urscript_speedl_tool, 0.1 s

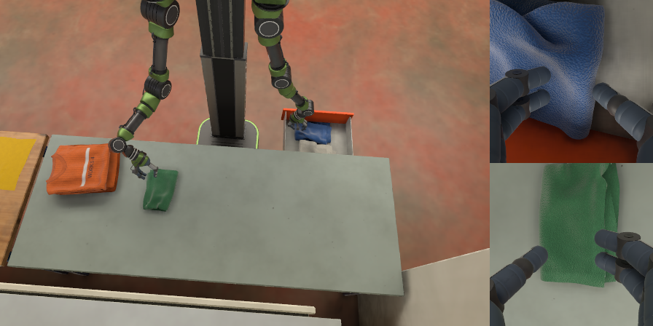R -464 1625 647, 18 93 -32, -98 20 2, 42, tips 0 -30 146, 12 29 147, -12 29 147. L 373 1908 1095, 23 97 -1, -97 23 7, 38, tips 0 28 145, 12 -27 147, -12 -27 147. Base. Camera 2599, 1 91 40, 100 -2 0

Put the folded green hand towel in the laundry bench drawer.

speedl(in_tool([0.000, 0.000, 0.000, 0.00, 0.00, 0.00]), a=5) # right
rq_move(170) # right
set_thumb([0.000, 0.000, 0.000]) # right
set_index([0.000, 0.000, 0.000]) # right
set_middle([0.000, 0.000, 0.000]) # right
speedl(in_tool([0.009, -0.046, -0.146, 0.00, 0.00, 0.00]), a=5) # left
rq_move(176) # left
set_thumb([0.000, 0.000, 0.000]) # left
set_index([0.000, 0.000, 0.000]) # left
set_middle([0.000, 0.000, 0.000]) # left
set_base([0.000, 0.000, 0.00])
